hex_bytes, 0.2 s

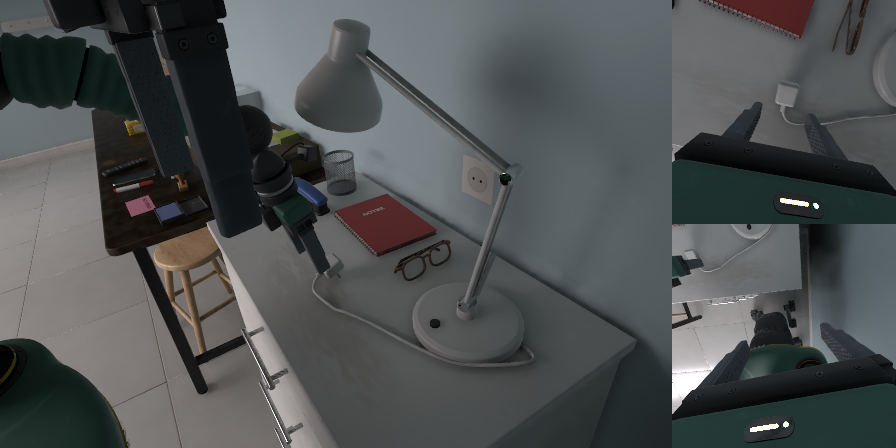R -105 109 253, 0 100 0, 59 0 -81, 110. L -97 435 615, 20 97 13, 52 0 -85, 68. Base. Camera 508, -6 52 85, 99 12 0

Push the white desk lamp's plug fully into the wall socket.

8008008008008008000008567F9868800800800618800800800
